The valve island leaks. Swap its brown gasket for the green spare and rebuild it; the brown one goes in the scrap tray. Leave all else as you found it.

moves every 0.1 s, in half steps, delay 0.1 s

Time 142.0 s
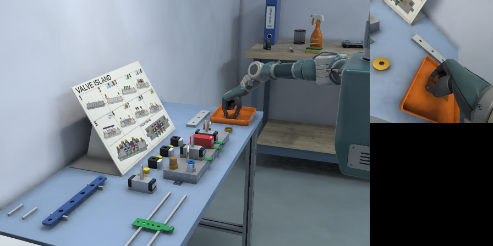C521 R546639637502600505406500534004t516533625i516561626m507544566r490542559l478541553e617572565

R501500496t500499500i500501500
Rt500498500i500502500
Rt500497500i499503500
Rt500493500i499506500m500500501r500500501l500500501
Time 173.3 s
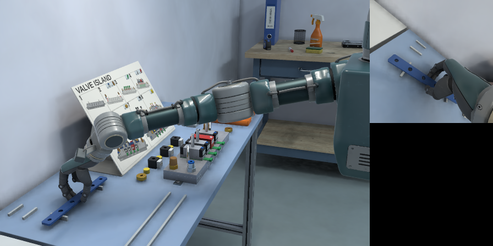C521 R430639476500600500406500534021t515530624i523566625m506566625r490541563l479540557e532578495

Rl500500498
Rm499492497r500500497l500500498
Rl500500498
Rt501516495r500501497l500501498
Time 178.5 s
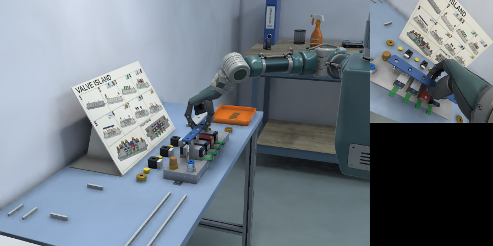C521 R511616549499600498405499532021t515529624i523565625m506565625r490542556l478542551e615567565

hold
R501508498
R501518496
R501522498
R501516498
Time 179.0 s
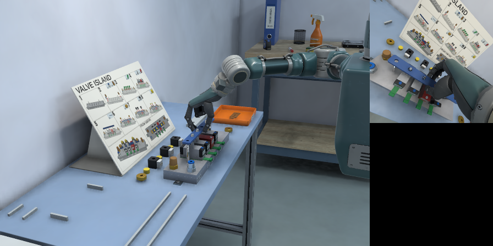C521 R511619548499600498405499532021t515529624i523565625m506565625r490542556l478542551e615568565

R501510498
R501508498
hold
hold
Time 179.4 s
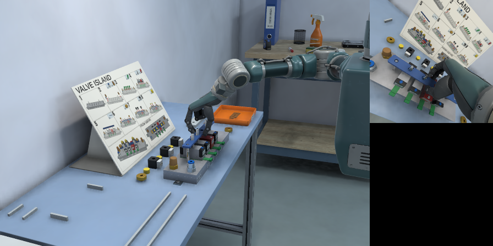C521 R511621549498600498405499532021t515529624i523565625m506565625r490542556l478542551e615568565

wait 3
R499508496
R499516496t500512497i499494498m500494498r500501500
R501514498t500504499i500498499m500498499
R501506498t500499500i500501500m500501500r500499500
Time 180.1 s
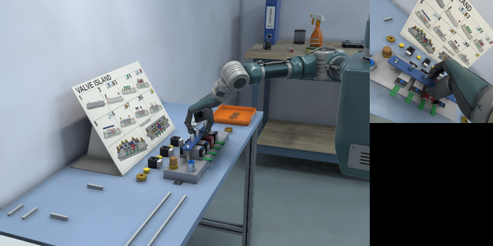C521 R511623548499600498405499532021t515529624i523565625m506565625r490542556l478542551e615569565

Rt500499500i500501500r500499500
Rt500499500i500502500m500502500
Rt500498500i500503500m500503500
Rt500494500i500506500m500506500r500500501l500499501
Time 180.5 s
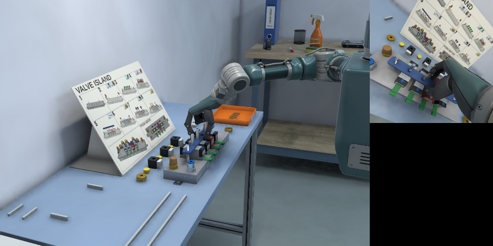C521 R511624548498600498405499532025t515527624i523567625m506567625r490541556l478542551e615569565

Rr500498503l501497503
Rm500504500r500499506l501498505
Rt500498500m501503500r500499504
Rr500500503l500500502
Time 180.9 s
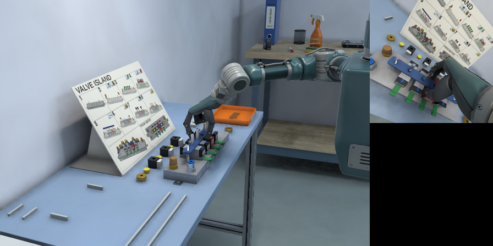C521 R511624548498600498405499532036t515521624i523573625m506573625r490540561l479539555e615569565

R500496498r500500502l500500504
R500488498r500500502
R500472498t500497500i500503500m500502500r500500502
R498442492r500500502e494480501
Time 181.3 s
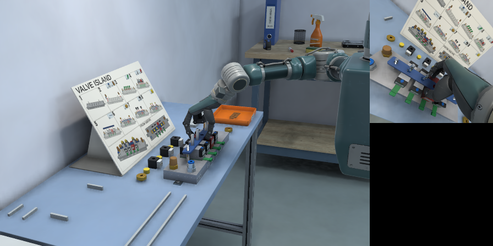C521 R511621549498600498405499532038t515520624i523573625m507574625r490540564l478539559e615569565

R490416486r500500502e484472502
R474412470502500500500
R456428456
R437466440501502498500
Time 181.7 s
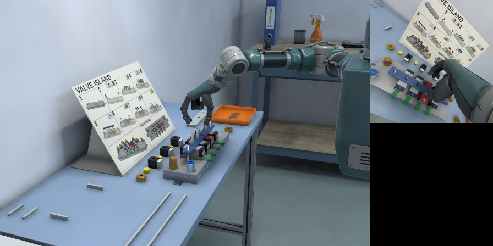C521 R507607545498600498405499532042t515518624i523576625m507576625r490540565l479539559e607564565

R429502432
R425526426e401512478
R426534428e409512474
R426540430502500501500
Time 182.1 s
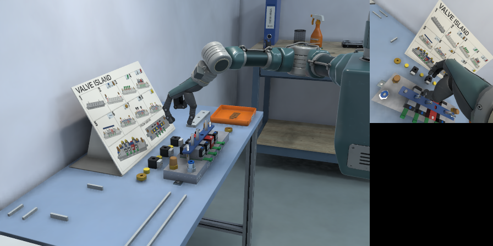C521 R492608531500600499406500533042t515518624i523576625m507576625r490540566l479539559e587566561

R429548432
R434556435
R436558438
R445560446500502500500
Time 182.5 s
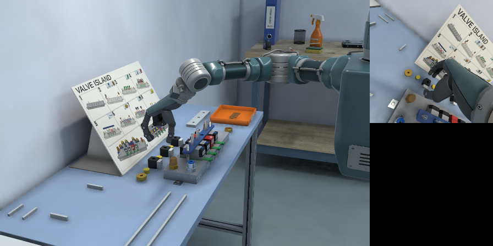C521 R476620516500600499406500533042t515518624i523576625m507576625r490540566l479539559e570572553

R453558454
R469544469e466518472
R482528480502500501500
R491510490
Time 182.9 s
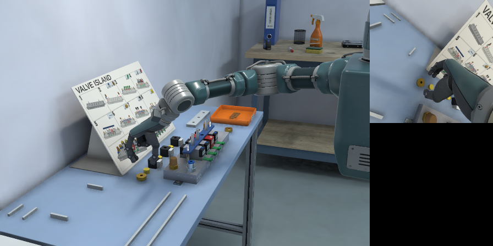C521 R468629510501600500406501534042t515518624i523576625m507576625r490540566l479539559e562576546

hold
hold
hold
hold
R501518498
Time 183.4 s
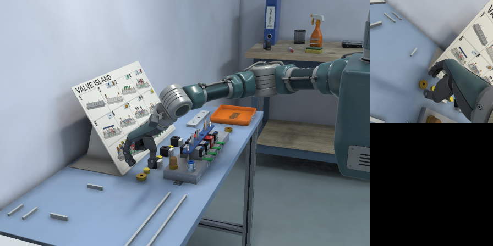C521 R468630509500600500406500534042t515518624i523576625m507576625r490540566l479539559e562576546

R501536496t500503500i500498500m500498500
R501544496t500505500i500496500m500496500
R501536498
R502520500t500504500i500496500m500496500
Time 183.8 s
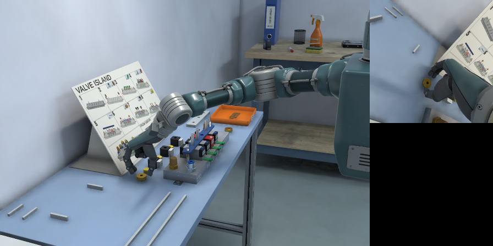C521 R468638509500600500406500534035t515522624i523572625m507572625r490540566l479539559e562580545

R501508498t500501500i500501500m499500500
Rt501505499i500498500m500498500r500500499l500500499
Rt500503500i500497500m500496500r500500501l501500500
Rm500496501
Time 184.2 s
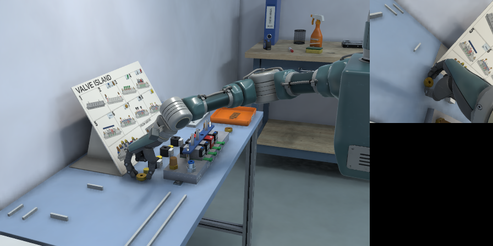C521 R468639509500600500406500534029t515526624i523570625m506570625r490540565l479539559e562581545

Rt500502501i500496501m500496501l500500501
Ri500497500m500496500
Rt500503500i500495500m500497500
Rt500501499i500498499
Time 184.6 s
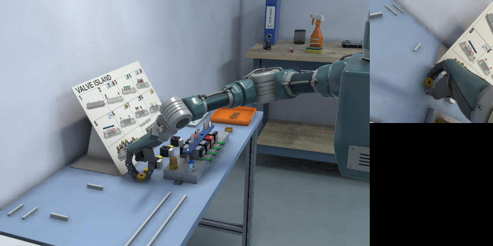C521 R468639509500600500406500534024t515527625i523566625m506566626r490540566l478539560e562581545

Rt500507498i500497499m500497498r500500498l501500499
Rt501513497i499495499m500494498r500500497l501500497
Rt501515496i499494498m500493497
Rr500500497l501500497
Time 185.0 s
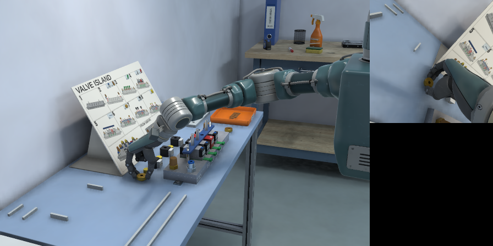C521 R468639509500600500406500534022t515528624i523566625m507566625r490540564l479539557e562581545

Ri499493498r500500497l501500497
Rr500500497
Rr500500497l500500498
R502494500r500500497l500500498
